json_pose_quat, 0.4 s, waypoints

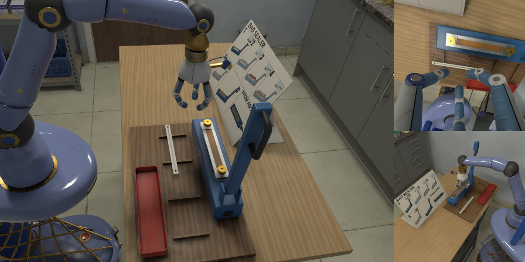R 484 233 219, 0 0 -100, 5 -100 0, 37, tips 0 -31 146, 21 12 146, -21 12 146. Base. Camera 619 -518 818, -11 72 -68, 97 21 7
{"arm": {"position": [0.484, 0.233, 0.219], "rotation": [0.001, 1.000, 0.023, 0.001], "gripper": 0.037, "thumb": [0.000, -0.031, 0.146], "index": [0.021, 0.012, 0.146], "middle": [-0.021, 0.012, 0.146]}, "base": [0.000, 0.000, 0.000]}

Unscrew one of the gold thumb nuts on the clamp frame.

{"arm": {"position": [0.506, 0.262, 0.180], "rotation": [-0.001, 0.948, -0.320, 0.006], "gripper": 0.034, "thumb": [0.000, -0.028, 0.146], "index": [0.020, 0.011, 0.146], "middle": [-0.020, 0.011, 0.146]}}
